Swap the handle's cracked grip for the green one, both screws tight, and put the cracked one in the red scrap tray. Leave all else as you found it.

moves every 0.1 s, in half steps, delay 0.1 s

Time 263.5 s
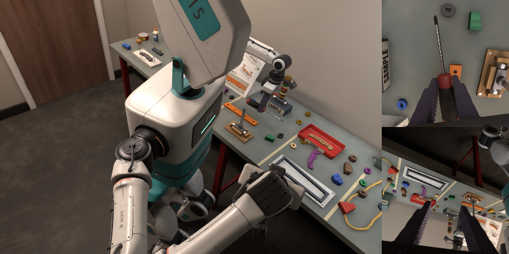C543 R564640356534571562413500549056e481627285 L597698500493600504439499421027e546626543

L493528572492532491500
L496526551495522494500
L498522528499512496500
L499518511500506497500
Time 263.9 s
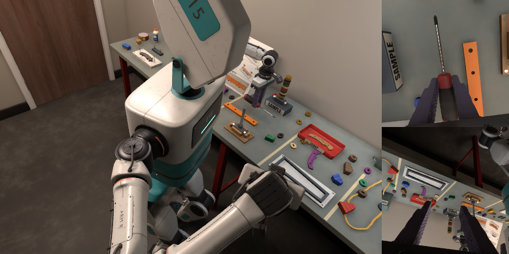C543 R564640356534571562413500549056e480627285 L595704515499600500424500435027e529625544

hold
L500502500
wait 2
L500504500
L500512500501500502500
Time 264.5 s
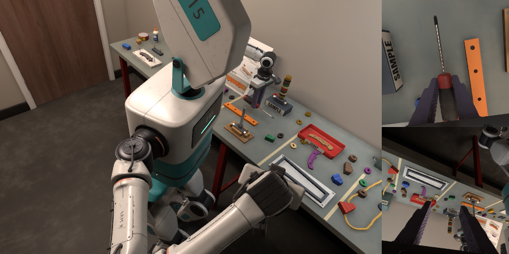C543 R564640356534571562413500549056e481627285 L595706515500600500423501436027e527625544

L500522500503500503500
L500530500503500503500
L498532501504500502500
L498530501
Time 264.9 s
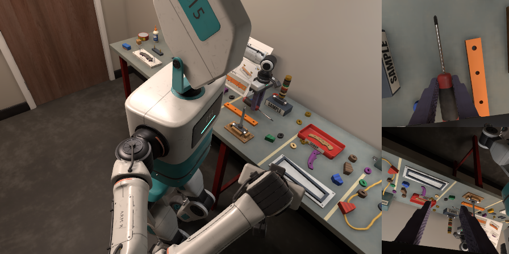C543 R564640356534571562413500549056e481627285 L595711515499600502423500437027e530625544

L500522500501500502500
L500514500
L500510500
L500506500
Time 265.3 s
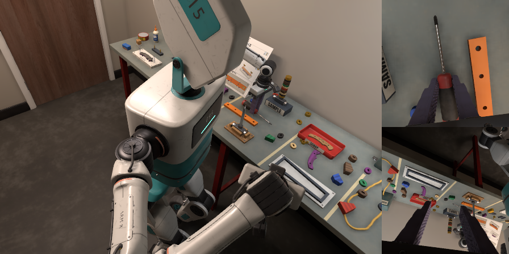C543 R564640356534571562413500549056e481627285 L595716516497600503423500436027e533624544

hold
hold
L498502501501500502517
hold
hold
